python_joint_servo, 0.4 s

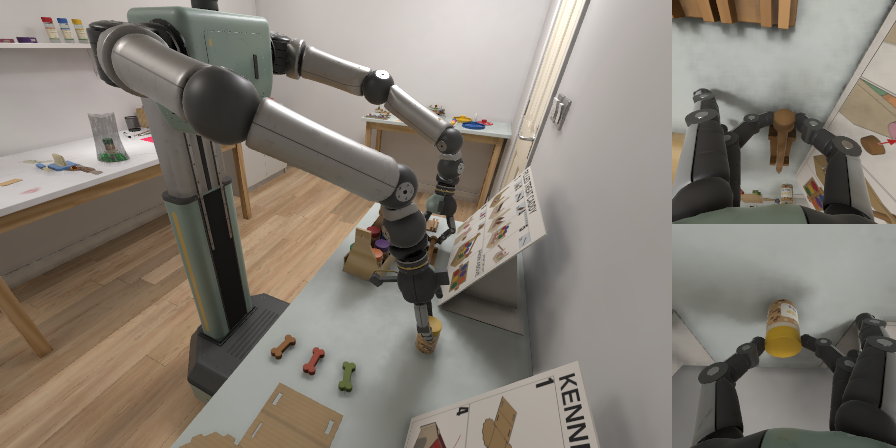R joints 84 22 -115 61 -46 -3 33, 724 -184 73, 34 5 -94, -17 98 -1, 38, tips 0 -30 145, 23 84 142, 0 26 146, -23 84 142. L joints 78 19 -114 40 -54 26 -59, 670 220 28, 1 -25 -97, 100 4 0, 18, tips 0 19 144, 23 -84 143, 0 -17 145, -23 -77 145. Torso joints 823. Base. Camera 732 -660 566, -37 78 -51, 90 44 2
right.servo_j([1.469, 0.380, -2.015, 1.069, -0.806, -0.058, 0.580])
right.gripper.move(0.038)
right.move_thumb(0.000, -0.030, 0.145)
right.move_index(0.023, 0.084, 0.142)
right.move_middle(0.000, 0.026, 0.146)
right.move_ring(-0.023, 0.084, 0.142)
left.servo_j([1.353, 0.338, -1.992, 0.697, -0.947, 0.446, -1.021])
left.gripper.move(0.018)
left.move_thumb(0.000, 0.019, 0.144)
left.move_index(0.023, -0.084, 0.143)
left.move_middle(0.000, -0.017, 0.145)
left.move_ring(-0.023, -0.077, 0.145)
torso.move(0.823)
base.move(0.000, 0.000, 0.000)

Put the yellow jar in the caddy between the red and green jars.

right.servo_j([1.468, 0.378, -2.015, 1.067, -0.806, -0.057, 0.580])
right.gripper.move(0.023)
right.move_thumb(0.000, -0.025, 0.144)
right.move_middle(0.000, 0.018, 0.144)
left.servo_j([1.359, 0.359, -1.973, 0.727, -0.949, 0.434, -1.014])
left.gripper.move(0.004)
left.move_thumb(0.000, -0.010, 0.129)
left.move_index(0.023, -0.089, 0.140)
left.move_middle(0.000, 0.025, 0.119)
